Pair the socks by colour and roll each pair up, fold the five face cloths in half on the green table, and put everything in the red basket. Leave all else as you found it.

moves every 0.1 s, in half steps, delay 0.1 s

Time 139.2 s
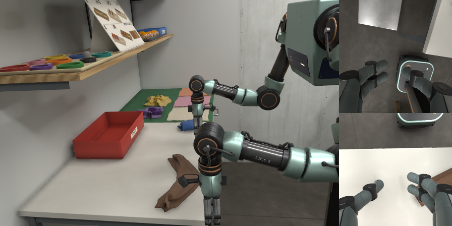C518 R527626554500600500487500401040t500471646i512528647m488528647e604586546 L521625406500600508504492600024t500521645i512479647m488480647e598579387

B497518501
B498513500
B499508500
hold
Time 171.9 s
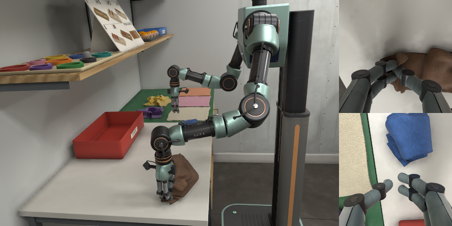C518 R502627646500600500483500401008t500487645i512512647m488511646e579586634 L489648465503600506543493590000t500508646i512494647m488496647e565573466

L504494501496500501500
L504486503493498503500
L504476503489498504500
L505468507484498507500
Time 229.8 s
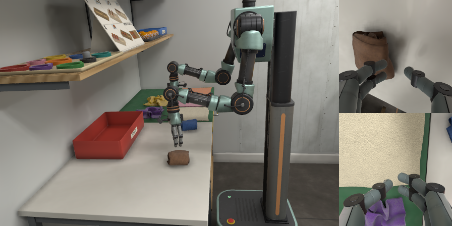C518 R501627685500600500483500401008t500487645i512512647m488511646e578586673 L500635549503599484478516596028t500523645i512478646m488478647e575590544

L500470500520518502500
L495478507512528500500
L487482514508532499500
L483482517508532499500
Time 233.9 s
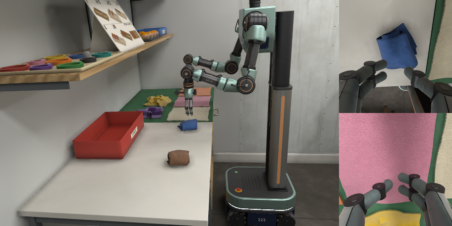C518 R530627760500600500482500402009t500486646i512512647m488512646e607586748 L522625630502600507522493597027t500523645i512478646m488478647e596587611

R483500471496522497500 L481502537503522505500i500501500m500502500
R476500463497528495500 L475504548503528505500t500495499i500504499m500504499
R474502463495532495500 L472504552503532507500t500499500i500501500m500502500
R474504461495536495500 L472506554505534507500t500496499i500503499m500504499
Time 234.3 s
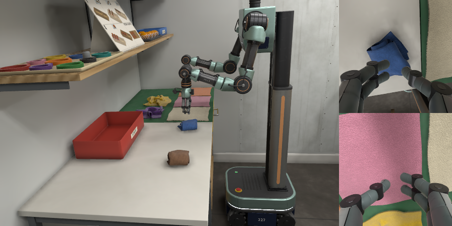C518 R526627755502600498468499405017t500482646i512516647m488516646e602585744 L518626637500600509536492593018t500518645i512482646m488483647e594588619

R476504463494536497500 L472506552505534507500t500501501i500500501m500499501
R478504464494534497500 L475506548505532507500
R478504466494534497500 L477506547505532507500
R479506468495534495500 L476506544505532507500m500499500
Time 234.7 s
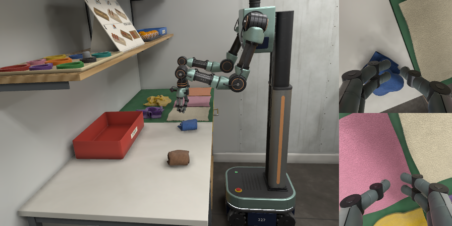C518 R521628748504600494447497415017t500482646i512516647m488516646e596582740 L512627647498599512556491582015t500516645i512484646m488485647e590587629

R477506469493534495500 L476508542505532507500
R479506470493534495500 L477508541505532507500
R480506474494534497500 L479508539505532507500
R480506474494534497500 L479508537505534507500
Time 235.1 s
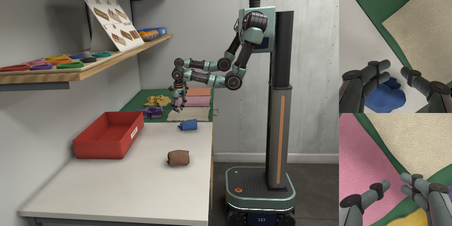C518 R516630740506599487426496433017t500482646i512516647m488516646e591579739 L506630658497599516576492565017t500518646i512483647m488483647e586585636

R482508476494534497500 L480508531503532507500
R482508478495534495500 L480508531505532507500
R483508481495534495500 L481510529505534507500
R485508483494534497500 L484510523505532507500
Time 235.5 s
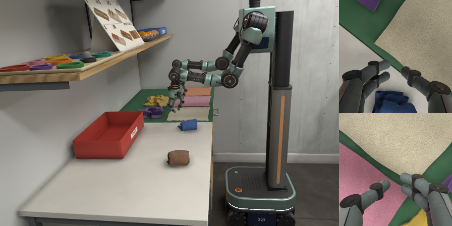C518 R512632735505598483412496452017t500482646i512516647m488516646e588577738 L502631664497598519588494547017t500518646i512483647m488483647e581582639

R484510485494534497500 L484510522505532507500
R486510487494534497500 L485510518505532507500
R485510491495534495500 L485512516503534507500
R485512493499532496500 L481512515499532506500
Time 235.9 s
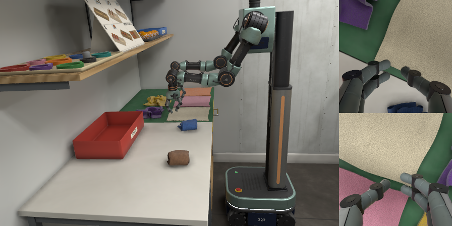C518 R507635731503597477402498478017t500482646i512516647m488516646e585575738 L497634670498597524598497521017t500518646i512483647m488483647e577580641

R481516493504532499500 L479516515495530503500
R479524490512530500500 L477526516487528502500
R475530490520526500500 L477532516481526503500
R479530494520522500500 L481530513481522503500
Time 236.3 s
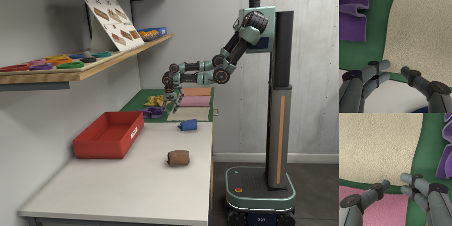C518 R503639730500598480400500501017t500482646i512516647m488516646e582573738 L493639673501598520600500499017t500518646i512483647m488483647e570575643

R484524497516516501500 L489524506484516501500
R492516499510512500500 L495516505489512502500
R498510500508508501500 L499508504493508503500
R502504500
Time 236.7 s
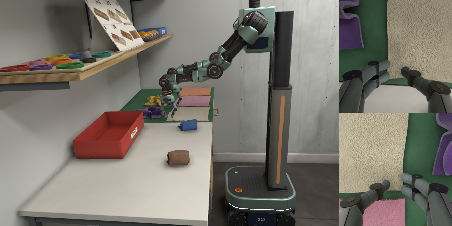C518 R499645729499600491401500514017t500482646i512516647m488516646e577568735 L489645675502600509599500485017t500518646i512483647m488483647e563569648

hold
L502498498
hold
hold
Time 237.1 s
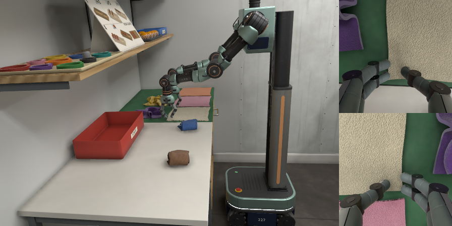C518 R499645729498600493401499516017t500482646i512516647m488516646e577568734 L489645675501600507599500484017t500518646i512483647m488483647e563568648

hold
R504496501
R504496503
hold
hold
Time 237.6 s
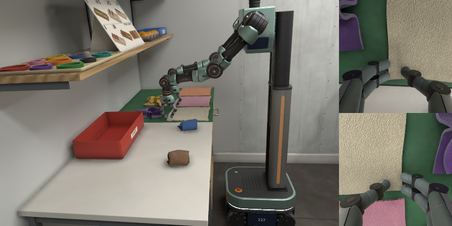C518 R499645729498600493401499516017t500482646i512516647m488516646e578568734 L489645675501600507599500484017t500518646i512483647m488483647e563568648

hold
R504500499500500498500 L504500499498500500500
R506508499 L504506499
R506512499 L506512501498500500500
R506514499502500500500 L506514501498500502500
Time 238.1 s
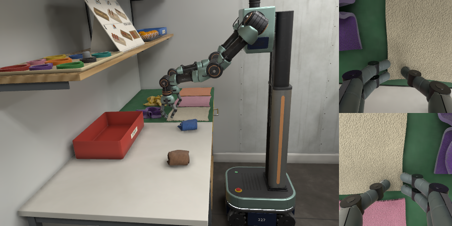C518 R499646729499600493401500516017t500482646i512516647m488516646e577567735 L489646675501600506599500484017t500518646i512483647m488483647e563568648

R505510497 L506510501
R505508497 L506508501
R504506499
R504504499500500498500 L506506499
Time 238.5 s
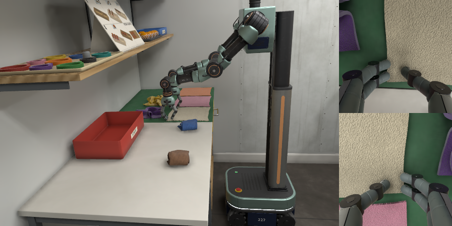C518 R499648729499600495401500516017t500482645i512516647m488516646e576567735 L490648675500600505599501484017t500518646i512484647m488483647e563568649

Ri500501500m500500501
L506504499
L506504499498500498500i500500499
Rm500501501
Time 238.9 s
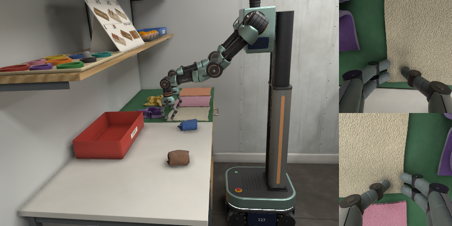C518 R499648729499600495401500516017t500482645i512516646m488516646e576566735 L490648675500600505599501484017t500518646i512484647m488483647e563568649

Li500500499m500501500
hold
Rt500505500i500496500m500495500 Lt500495500i500504501m500505500
R507504497 L508504499
R509504497t500505500i500495500 Lt500494500
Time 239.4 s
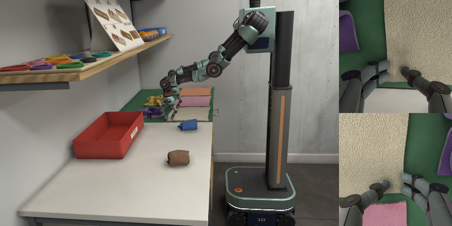C518 R499648729499600495401500516016t500482646i512516646m488516647e576566735 L490648675500600505599500484016t500517646i512484646m488483647e562567649

R511504498t500506500i500495500m500499500 L511506498t500493499i500506499m500501499
R513504496t500506500i500495500 L513506498t500493499i500507499
R513504496t500506500i500495500 L513506498t500493499
R513504496t500506500i500495500 L513504498t500494500i500505500m500501500
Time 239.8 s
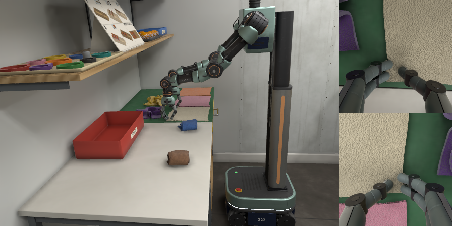C518 R499648729499600495401500516008t500488646i512511647m488515647e577567734 L490648675500600505599500484010t500513646i512488647m488483647e563568649

Rt500506499i500494499m500498499 Lt500494500i500505500
R511506498t500507499i500494500 Lt500494500i500505500
Ri500495500 L508506499t500493499i500506499m500502499
R509504497t500503499i500497500m500498499 Lt500498498i500507499
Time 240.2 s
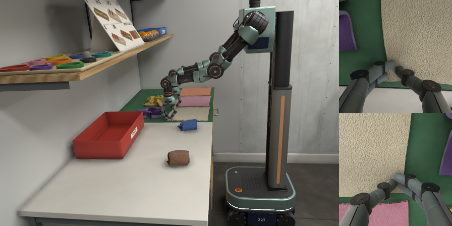C518 R500648729499600495401500516000t500494646i512505647m488518647e578568734 L491648675500600505599500484003t500507647i512493647m488480647e564569649

Rt500507497i500495498m500492498 L506506499t500493497i500505498m500506498
Rt500513493i500491495m500487496 L504504499t500488494i500508496m500510497
Rt500517491i500487493m500484495 Lt500482491i500510494m500515495
Rt500514492 Li500510494
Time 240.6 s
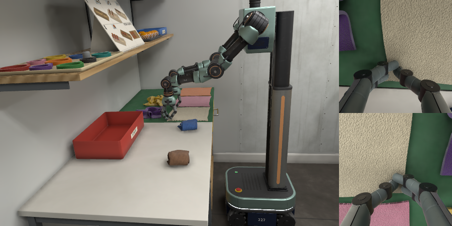C518 R501648729499600495401500516000t500499645i512503647m488515646e578569734 L491648675501600505599500484000t500503645i512498646m488482646e564569649

hold
Li500511495
Lm500504499
R506498499 L504496499
R506492499 L504492499
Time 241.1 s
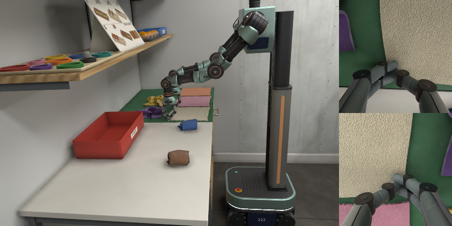C518 R501648729499600495401500516000t500502643i512503646m488508644e578569734 L491648675501600505599500484000t500498643i512497646m488492643e565569649

R504488499 L504486499
R502484500 L502482500t500489494
R502484500 L502484500
hold
